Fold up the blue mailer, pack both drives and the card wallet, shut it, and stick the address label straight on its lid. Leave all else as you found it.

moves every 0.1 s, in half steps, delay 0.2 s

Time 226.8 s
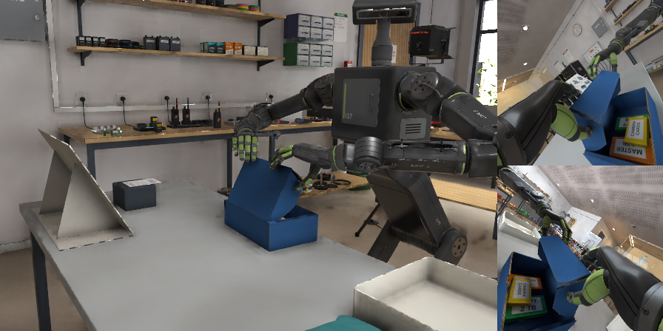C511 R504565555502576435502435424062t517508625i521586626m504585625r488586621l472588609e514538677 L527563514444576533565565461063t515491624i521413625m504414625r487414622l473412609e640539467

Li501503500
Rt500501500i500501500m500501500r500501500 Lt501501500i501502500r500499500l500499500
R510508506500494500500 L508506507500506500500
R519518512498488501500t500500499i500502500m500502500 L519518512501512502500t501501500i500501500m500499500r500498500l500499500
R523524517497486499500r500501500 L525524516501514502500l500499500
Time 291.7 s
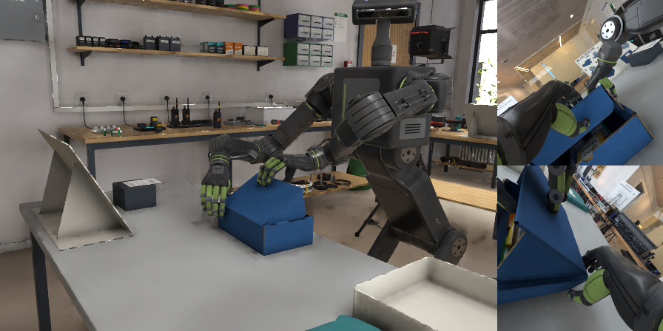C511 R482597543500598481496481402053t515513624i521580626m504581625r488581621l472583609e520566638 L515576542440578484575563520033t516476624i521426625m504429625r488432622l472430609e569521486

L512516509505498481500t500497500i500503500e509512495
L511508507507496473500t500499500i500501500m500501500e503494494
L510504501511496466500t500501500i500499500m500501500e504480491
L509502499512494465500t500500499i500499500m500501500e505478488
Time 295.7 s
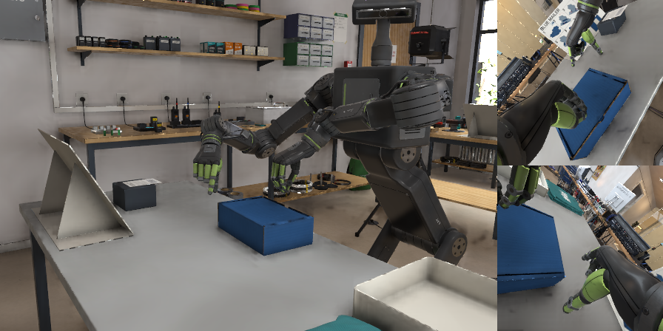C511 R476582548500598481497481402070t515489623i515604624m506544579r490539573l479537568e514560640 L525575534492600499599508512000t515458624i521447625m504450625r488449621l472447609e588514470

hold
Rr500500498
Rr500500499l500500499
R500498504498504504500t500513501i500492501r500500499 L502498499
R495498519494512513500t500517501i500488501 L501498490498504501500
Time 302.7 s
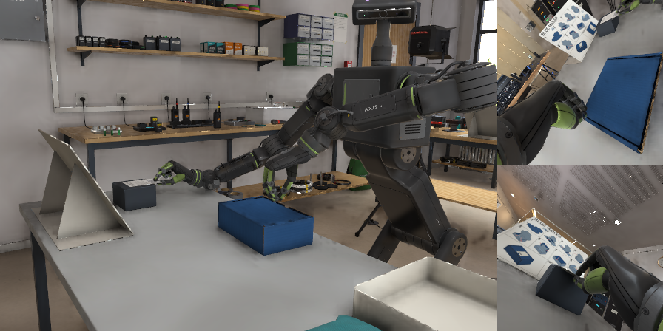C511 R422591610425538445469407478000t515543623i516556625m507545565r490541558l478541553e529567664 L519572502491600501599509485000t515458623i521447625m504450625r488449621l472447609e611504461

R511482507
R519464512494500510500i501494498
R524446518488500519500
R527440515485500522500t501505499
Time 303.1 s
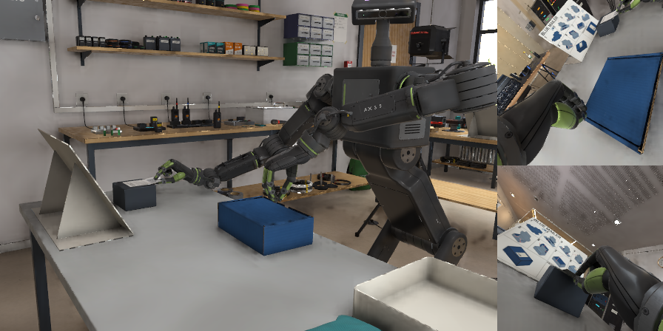C511 R422589611425537445470407479000t515542624i516555625m507545564r490542557l478541552e530567666 L519572502491600502599509486000t515458623i521447625m504450625r488449621l472447609e612504461

R529444506484500521500
R540460486488500516500
R559474462t501505498
R571484450
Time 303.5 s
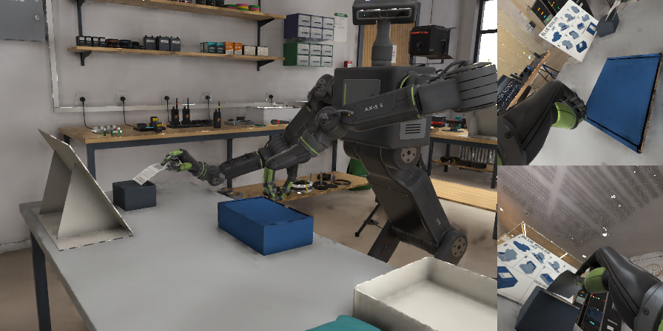C511 R429577613421519442484402489000t515543624i516555625m507545564r490542557l478541552e534569669 L519572502491600501599509485000t515458623i521447625m504450625r488449621l472447609e612504461

R572486449498502501500
R572486449
R571488448499500503500
R571488448498500504500
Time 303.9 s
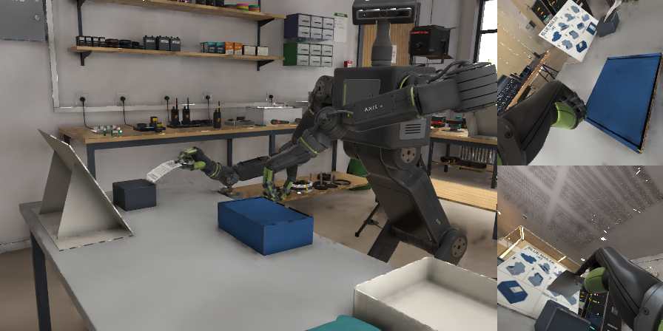C511 R443574602420517443486401490000t515543623i516555625m507545564r490542557l478541552e546575669 L519572502491600502599509485000t515458623i521447625m504450625r488449621l472447609e611504461

R571488448
R570488446499500503500
R570490446499502503500
R570490446498502504500
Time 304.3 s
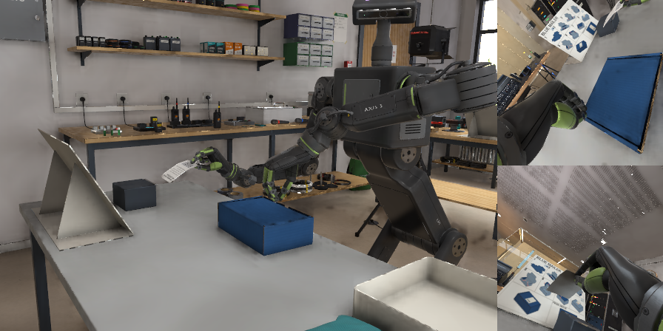C511 R459571589420515443488401491000t515543623i516555625m507545564r490542557l478541552e558582664 L519572502491600502599509485000t515458623i521447625m504450625r488449621l472447609e611504461

R570492446
R569492444497500502500
R568492445498500504500
R568494445498500504500
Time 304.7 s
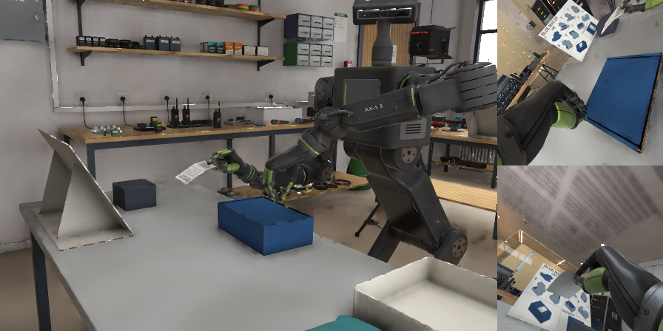C511 R474569577419513444489401492000t515543623i516555625m507545564r490542557l478541552e570586656 L519572502491600502599509485000t515458623i521447625m504450625r488449621l472447609e611504461

R569494444496502505500
R569496444496502505500
R569496444496502505500e539498464
R568498445497502506500e531496470
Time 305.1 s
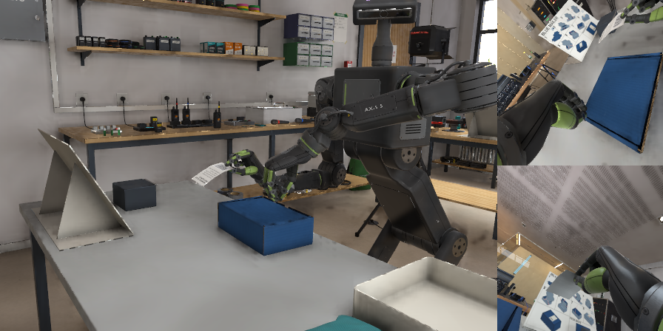C511 R489568564417509444492400495000t515543623i516555625m507545564r490542557l478541552e582588646 L519572502491600502599509485000t515458623i521447625m504450625r488449621l472447609e611504461

R568500445497502506500e519498477
R569502444495502507500e507500484
R569502447494502506500e495502487
R570504449494502506500e487502485
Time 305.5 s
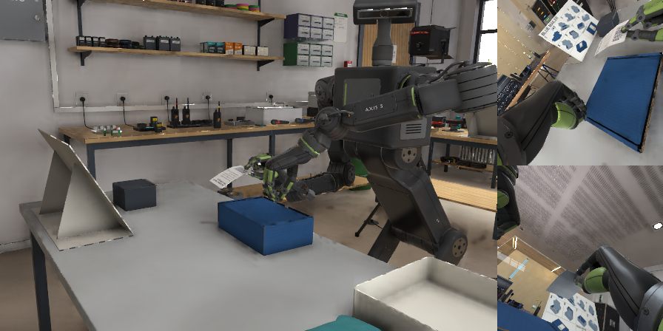C511 R504568551416504446497400498000t515543623i516555625m507545564r490542557l478541552e589588639 L519572502491600502599509485000t515458623i521447625m504450625r488449621l472447609e611504461

R570506449495502507500e480502481
R549504465497502506500e484502484
R520500486
hold
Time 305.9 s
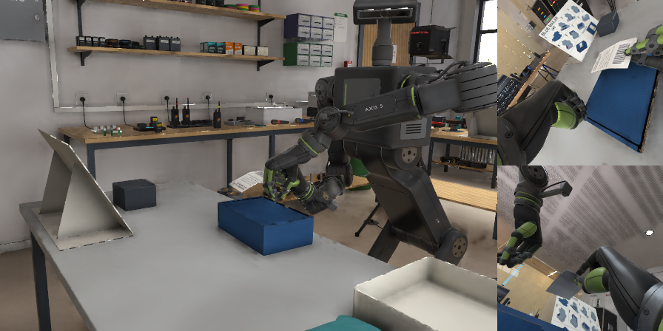C511 R519569539415497448502400501000t515543623i516555625m507545564r490542557l478541552e587588635 L519572502491600502599509485000t515458623i521447625m504450625r488449621l472447609e611504462

hold
hold
hold
R500500504
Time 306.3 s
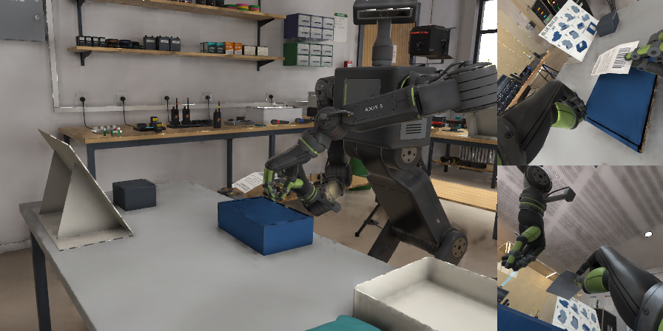C511 R520569539415497448503400502000t515543623i516555625m507545564r490542557l478541552e586588634 L519572502491600502599509485000t515458623i521447625m504450625r488449621l472447609e611504462

Rt502505498
hold
R499498503
hold
hold
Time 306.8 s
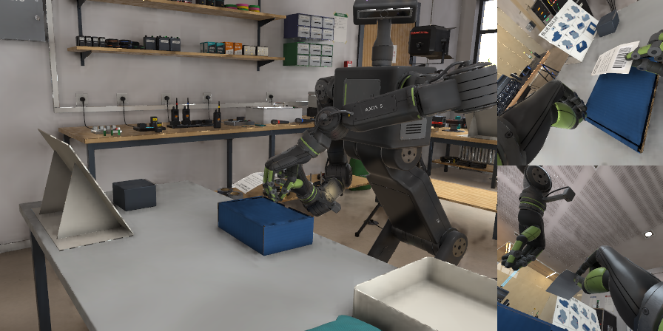C511 R520569539415497448503400502000t516543623i516555625m507545564r490542557l478541552e586588634 L519572502491600502599509485000t515458623i521447625m504450625r488449621l472447609e611504462

R503516501500498500500e483502503 L491502517
R503532498e470504504 L483508531
R502536499499498498500e477502500 L480510537
R502536499501498497500 L480508537
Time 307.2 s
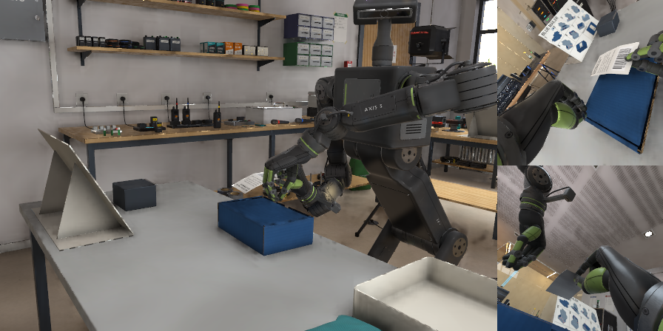C511 R520570539415497447503400501000t516543623i516555625m507545564r490542557l478541552e585588635 L519572503491600502599509485000t515458623i521447625m504450625r488449621l472447609e610505462

R503534501502500496500 L481508536
R504532502503500494500 L484510532
R502524503510500485500 L489504520
R503518505517500477500
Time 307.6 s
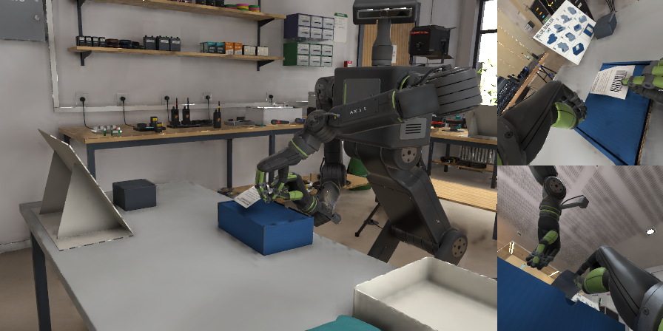C511 R520579538416499447501400501000t516543623i516555625m507545564r490542557l478541552e582588635 L514575511491600502599509485000t515458623i521447625m504450625r488449621l472447609e602507464

R503514505518500471500e539496517
R503512505516500472500e531496514
R504506502511500482500e518496508
R502504503
